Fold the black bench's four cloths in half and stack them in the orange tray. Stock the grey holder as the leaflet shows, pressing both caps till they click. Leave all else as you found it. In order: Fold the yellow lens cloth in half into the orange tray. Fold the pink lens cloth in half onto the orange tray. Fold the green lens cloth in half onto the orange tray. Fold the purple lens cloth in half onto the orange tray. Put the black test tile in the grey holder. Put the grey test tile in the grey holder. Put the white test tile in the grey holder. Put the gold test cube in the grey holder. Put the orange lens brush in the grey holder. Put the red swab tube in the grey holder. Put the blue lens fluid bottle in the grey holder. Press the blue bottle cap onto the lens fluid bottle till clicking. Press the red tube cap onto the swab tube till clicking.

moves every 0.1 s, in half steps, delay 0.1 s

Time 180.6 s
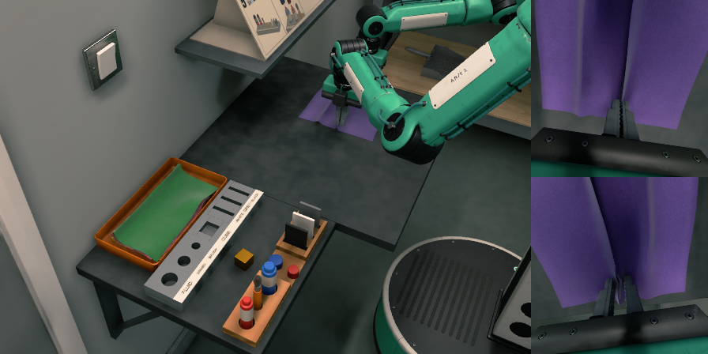C544 R573736592500600500411500546015e665672603 L552736549500600500589500454002e573671459

R503502497500500500492
R503502497500500500493
R504502499500500500495
hold
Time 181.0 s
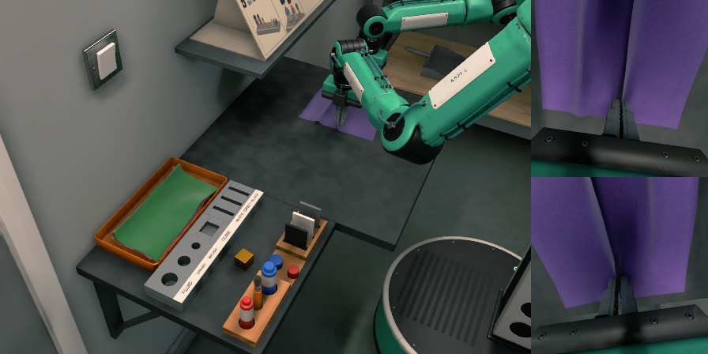C544 R573736591500600500411500546003e665672603 L552736549500600500589500454002e573671459

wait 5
R502498500 L502496500
R504494499 L502492500
R507488496500498502500 L507486496503498503500
R511482493503496503500 L510480491503496505500
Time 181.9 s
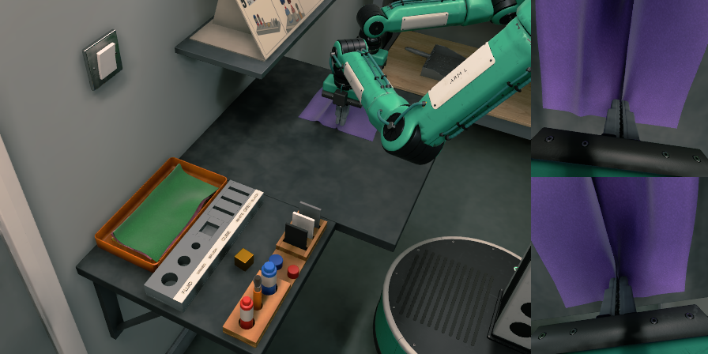C544 R573736591500600500411500546003e666672603 L552736549500600500589500455002e573671458

R514478490503496505500 L514478490504496507500
R514476490504496507500 L514476490504498507500
R513462493504498507500 L513462493504500507500
R513448493504500509500 L511444493506502509500
